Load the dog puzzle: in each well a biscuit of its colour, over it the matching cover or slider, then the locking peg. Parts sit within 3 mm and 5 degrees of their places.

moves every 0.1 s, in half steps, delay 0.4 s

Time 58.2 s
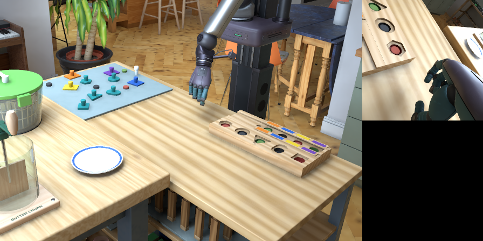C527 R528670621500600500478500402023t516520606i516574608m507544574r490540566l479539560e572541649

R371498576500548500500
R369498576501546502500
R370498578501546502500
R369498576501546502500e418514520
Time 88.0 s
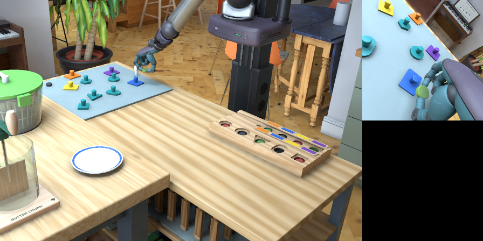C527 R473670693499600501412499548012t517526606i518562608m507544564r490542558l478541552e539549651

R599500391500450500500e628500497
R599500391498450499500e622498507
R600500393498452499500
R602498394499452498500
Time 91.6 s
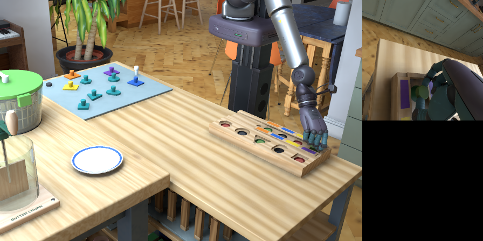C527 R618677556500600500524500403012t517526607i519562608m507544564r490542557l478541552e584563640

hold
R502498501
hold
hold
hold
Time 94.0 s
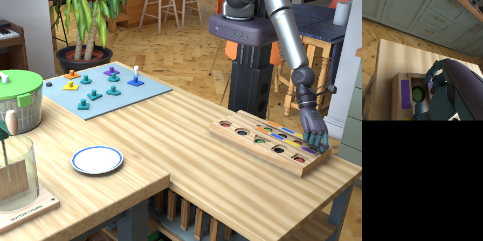C527 R618678556500600500524500403025t516518607i517572608m507544569r490541561l479539555e584564640

R499438504r500500502
R499442504
R499452502r500500501
R501470502r500499501
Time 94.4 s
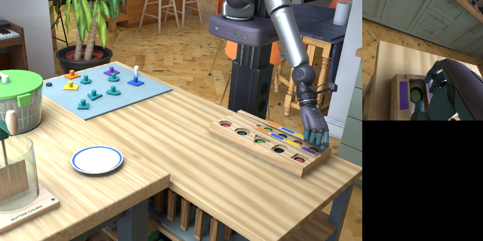C527 R618675556500600500524500403022t517521606i516573608m506543574r490541563l478539558e583562641

hold
R501494504r500499501
hold
hold
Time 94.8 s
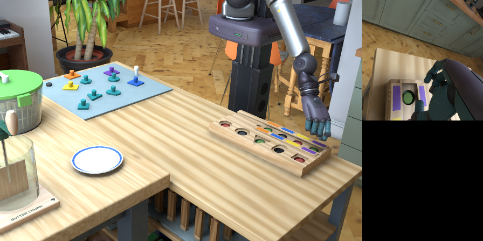C527 R618666556500600500524500403022t517521607i516573608m506543574r490541565l479539560e581556642

B500495500
B499483500
B499467500
B498454500
B498449500
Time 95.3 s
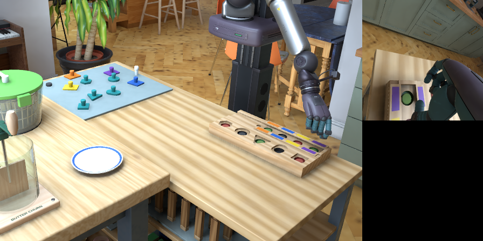C527 R618665556500600500524500403022t516521607i516573608m506543574r490540566l479539560e580555643

B498453499
B499466499
B500484500
hold
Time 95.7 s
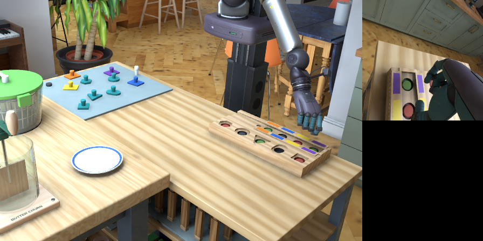C527 R611665564500600500524500403022t516521607i516573608m506543574r490540566l479539560e573554651

hold
hold
hold
hold
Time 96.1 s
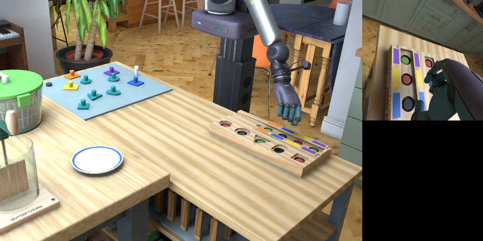C527 R600665576500600500524500403022t516521607i516573608m506543574r490540566l479539560e562555662

hold
hold
hold
R479498514500504500500t500499500i500501500
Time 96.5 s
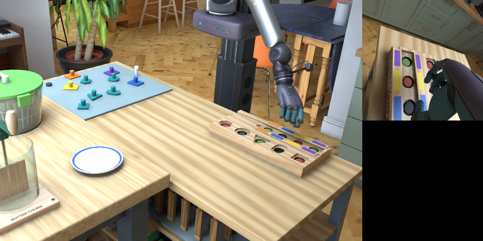C527 R601665574500600500524500403022t516521607i516573608m506543574r490540566l479539560e563555662

R453496525500508500500
R420496540500516500500
R398496552500520500500
R380498561500524500500
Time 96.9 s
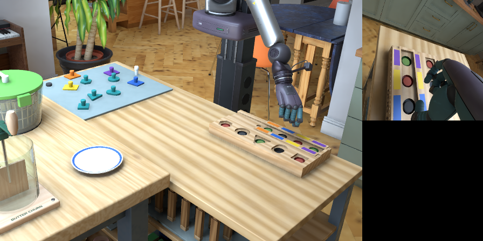C527 R601665575500600500524500403022t516521607i516573608m506543574r490540566l479539560e563555662

R371498566500526500500
R364498565500526500500
R364498565500526500500
R365498567500526500500
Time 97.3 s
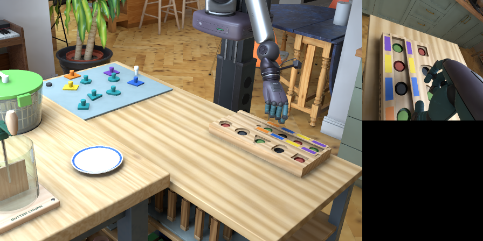C527 R588665581500600500516500401023t516520607i516574608m506543574r490540566l479539560e564549665

R365498567501526502500
R365498567501526502500
R365498567501526502500e481486507
R363498568500528500500e474490503
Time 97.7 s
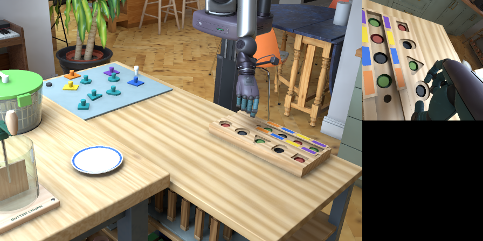C527 R567665591501600500502500400023t516520607i516574608m506543574r490540566l479539560e566541669

R363498568500528500500e465492501
R365498567500526500500e454492500
R365498567500526500500e448496499
R365500567500526500500
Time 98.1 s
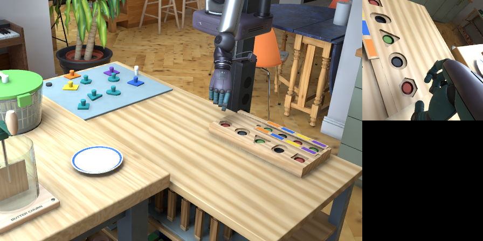C527 R544665601500600500487500401023t516520607i516574608m506543574r490540566l479539560e563538671

R365500567500526500500
R365498567501526502500
R365498567501526502500
R365498567500526500500
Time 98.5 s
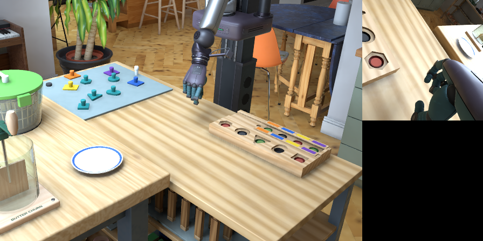C527 R522665612500600500472500404023t516520607i516574608m506543574r490540566l479539560e557536671

R365498567500526500500e420504511
R365498567500526500500e419506514
R367498567500526500500e419508515
R367498567500526500500
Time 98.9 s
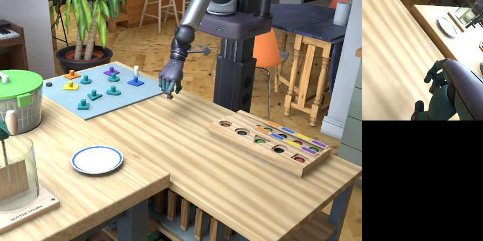C527 R500665622500600500458500409023t516520607i516574608m506543574r490540566l479539560e546536672

R365498567500528500500
R365498567501526502500
R365498567500526500500
R365498567500526500500e410514543
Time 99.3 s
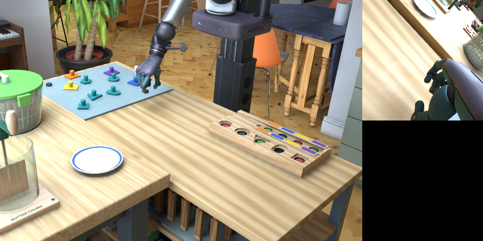C527 R478665633500600500445500416023t516520607i516574608m506543574r490540566l479539560e532537674

R363498568500528500500e408516550
R365498567501528502500
R367498567501526502500
R371500566500526500500
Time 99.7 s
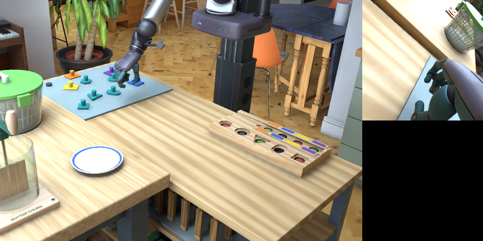C527 R456665643500600500433500425023t516520607i516574608m506543574r490540566l479539560e517538679

R374498563500524500500e393522610
R383496558498522501500e423526575
R398496550499520502500e463532522
R412496542499516502500e491538475
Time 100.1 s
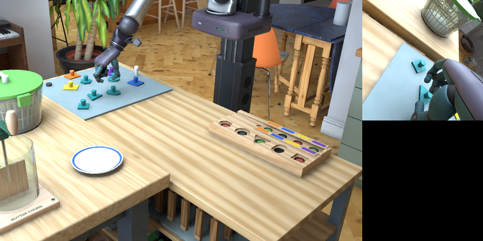C527 R434665654500600500423500436023t516520607i516574608m506543574r490540566l479539560e502540688

R413498540501518502500e499548457
R397496548500520500500
R381498559500524500500
R371498566500526500500
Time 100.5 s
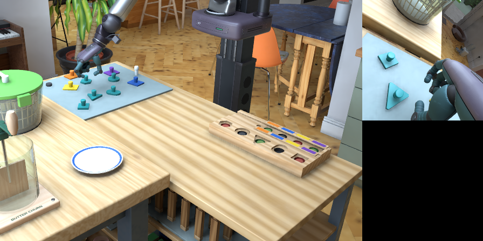C527 R415665663500600500416500446023t516520607i516574608m506543574r490540566l479539560e489544701

R368500564501526502500
R368506564501526502500
R377524560501524502500
R396550551500522500500
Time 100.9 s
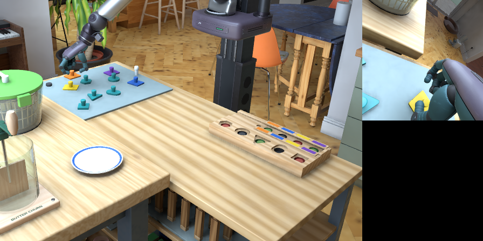C527 R398665671500600500410500456023t516520607i516574608m506543574r490540566l479539560e488553694

R424568539498516501500
R456574522498510501500
R480560511
R495536503
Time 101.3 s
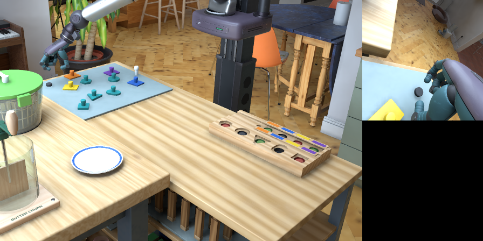C527 R377667681500600501405500469023t516520607i516574608m506543574r490540566l479539560e482571694

hold
hold
hold
hold
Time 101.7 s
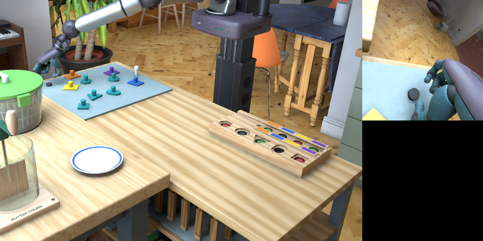C527 R369678685501600500403501475023t516520607i516574608m506543574r490540566l479539560e476590701

hold
R504498501
hold
R504498499
R504496499
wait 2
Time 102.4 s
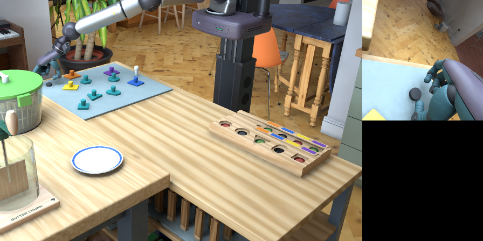C527 R369679685500600500403500475023t516520607i516574608m506543574r490540566l479539560e475592701

R502498501
R502500501t501505500i501495500
R502514501
R503530503501502502500i501495500
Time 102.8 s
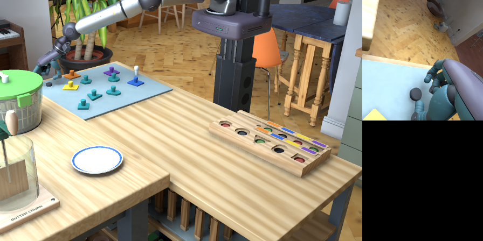C527 R369679684500600500403500475023t516520607i516574608m506543574r490540566l479539560e476592701

R503540503t500503500i500495500
R503538503i500495500
R502524501500500500500i500495500
Rt500502500i501495500
Rt500499499i500499499
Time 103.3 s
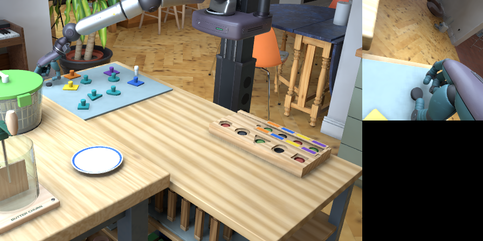C527 R369681684500600500403500475016t517525607i517569608m506543574r490540566l479539560e476593701

Rt500502499i500498499m500500499r500500499l500500499
Rt500503498i500497498m500500497r500500497l501500497
hold
Rt501503499i501496499m500500497r500500497
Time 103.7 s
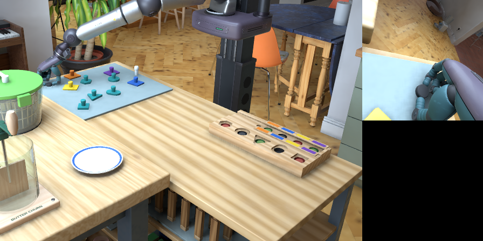C527 R369686685500600500403500476012t517526607i518564608m506543574r490540566l479539560e475598703

Rm500500497r500500497l501500497
Rm500500497
Rm500500497r500500497
R504490499t499501499m500500497l500501498
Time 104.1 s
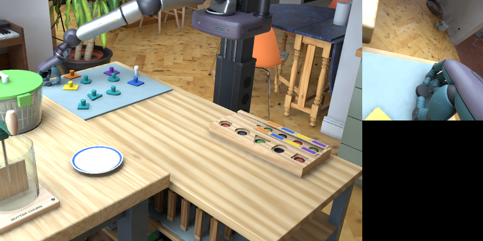C527 R369686685500600500403500475011t517528606i518564607m506543572r490540563l479539557e475598703

R504468499e498468494
R513440494500498500500m500501498r500501498e506434478
R533414483501494502500
R562414467500490500500m500501498r500501499l500501499
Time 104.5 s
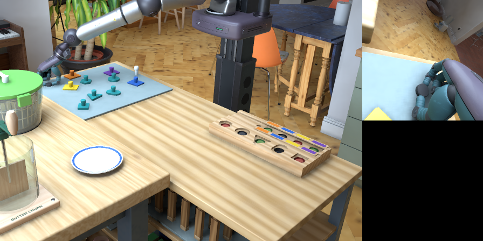C527 R369686685500600500403500476010t518528606i518564607m506543568r490540560l479539555e475598703

R592432448500484500500
R613458435500482500500
R626480429500478500500r500501499e548392464
R629492426501478498500e544402480
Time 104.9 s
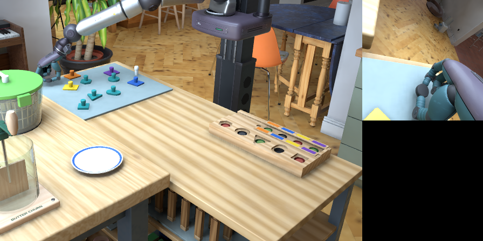C527 R370679684500600500403500475011t517528606i518564608m506544565r490541558l479540553e476589700

R630498428501478498500e534412495
R629498426501478498500e527420507
R629500426500478500500e514426527
R624502431500480500500e488436563
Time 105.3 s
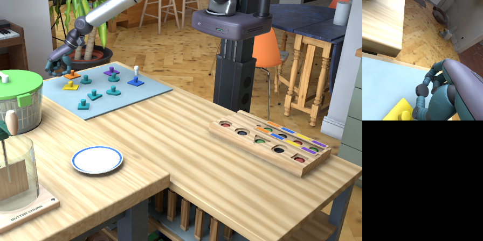C527 R386670674499600500406499466011t517528606i518564608m506545564r490541558l479541552e484569691

R614502440499480498500e466454588
R603498445499482498500e458472592
R604496441499480498500e469484568
R612496433498480501500e484492540
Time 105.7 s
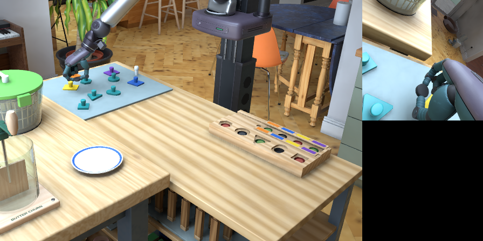C527 R406670662499600500411499455011t517528606i518564608m506544564r490542557l479541552e489554692

R622496428498480501500e497494513
R627496425498478501500e507496494
R629498426500478500500e513496480
R629498426500478500500e516498469
